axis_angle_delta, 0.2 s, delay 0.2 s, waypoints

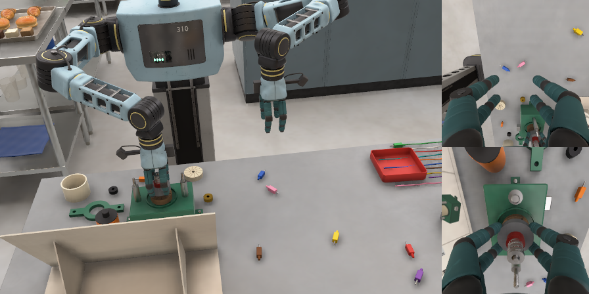R 520 -60 116, 0 0 -100, -100 -1 0, 41, tips 19 -28 130, 19 29 131, -19 28 131, -19 -28 131. L 429 259 227, 0 0 -100, 100 0 0, 52, tips 19 35 131, 19 -33 131, -19 -33 131, -19 33 131. Base. Camera 1477 76 885, -82 3 -57, 8 99 -6

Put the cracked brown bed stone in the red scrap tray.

right position: 0.0 -0.1 5.2; rotation: -0.22 -0.44 0.87 0.7; gripper: 2.6; thumb: 0.0 1.5 -0.3; index: 0.0 -2.3 -0.7; middle: 0.0 -2.2 -0.7; ring: 0.0 2.2 -0.7
left position: 2.0 -6.8 -0.9; rotation: -0.61 -0.33 -0.72 0.8; gripper: 5.8; thumb: 0.0 0.2 0.0; index: 0.0 -0.4 0.0; middle: 0.0 -0.4 0.0; ring: 0.0 0.3 0.0
base: 0.0 -0.1 0.0
